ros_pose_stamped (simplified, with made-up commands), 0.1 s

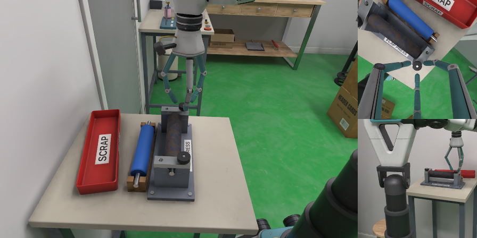R 464 -236 121, 0 0 -100, -2 -100 0, 40, tips 0 -27 200, 23 13 199, -23 13 199. Camera 569 295 468, -14 -79 -60, -99 14 3
pose: {position: {x: 0.4640, y: -0.2365, z: 0.1207}, orientation: {x: 1.000, y: -0.010, z: 0.000, w: 0.000}}
gripper: {position: 0.0402}
thumb: {thumb_x: 0.0000, thumb_y: -0.0269, thumb_z: 0.1996}
index: {index_x: 0.0230, index_y: 0.0133, index_z: 0.1994}
middle: {middle_x: -0.0227, middle_y: 0.0129, middle_z: 0.1994}

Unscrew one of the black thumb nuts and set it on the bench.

pose: {position: {x: 0.4638, y: -0.2360, z: 0.1121}, orientation: {x: 0.999, y: -0.036, z: -0.001, w: -0.001}}
gripper: {position: 0.0410}
thumb: {thumb_x: 0.0000, thumb_y: -0.0272, thumb_z: 0.1997}
index: {index_x: 0.0234, index_y: 0.0137, index_z: 0.1995}
middle: {middle_x: -0.0232, middle_y: 0.0130, middle_z: 0.1995}
